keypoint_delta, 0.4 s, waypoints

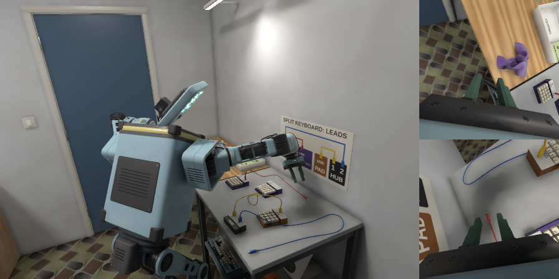R 452 630 1115, 17 82 -54, -99 15 -9, 34. L -272 546 1413, 27 89 37, 95 -19 -24, 34. Base. Camera 738, -2 31 95, 100 7 0

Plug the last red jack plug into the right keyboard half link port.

R536563494485498488486481477 L500500500500501500500501500 B500500500
